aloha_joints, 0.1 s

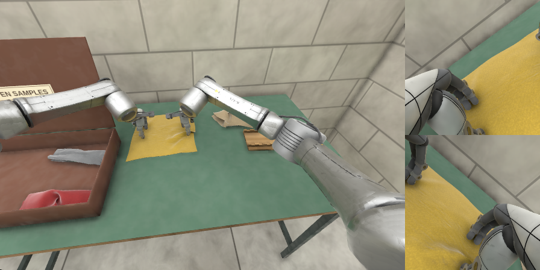R joints 63 24 -47 71 -144 72 -137, 747 -9 836, 0 0 -100, 99 12 0, 42, tips 14 22 134, 26 80 135, 7 79 135, -11 43 71. L joints 74 48 -77 77 -124 56 -121, 752 182 837, 0 0 -100, -100 -6 0, 42, tips 14 -21 134, 26 -80 136, 7 -79 136, -11 -43 71. Torso joints 668. Base. Camera 135 -9 1373, 72 -9 -69, -12 -99 0
[1.292, 0.842, -1.349, 1.339, -2.163, 0.976, -2.106, 0.40, 0.014, -0.021, 0.134, 0.026, -0.080, 0.136, 0.007, -0.079, 0.136, -0.011, -0.043, 0.071, 1.095, 0.427, -0.826, 1.238, -2.514, 1.252, -2.396, 0.40, 0.014, 0.022, 0.134, 0.026, 0.080, 0.135, 0.007, 0.079, 0.135, -0.011, 0.043, 0.071, 0.668, 0.000, 0.000, 0.000]

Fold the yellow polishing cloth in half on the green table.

[1.291, 0.840, -1.350, 1.335, -2.159, 0.977, -2.109, 0.36, 0.014, -0.024, 0.134, 0.026, -0.076, 0.135, 0.007, -0.076, 0.135, -0.011, -0.043, 0.071, 1.094, 0.426, -0.827, 1.235, -2.514, 1.251, -2.397, 0.18, 0.015, 0.043, 0.129, 0.025, 0.070, 0.133, 0.006, 0.071, 0.132, -0.011, 0.044, 0.068, 0.668, 0.000, 0.000, 0.000]
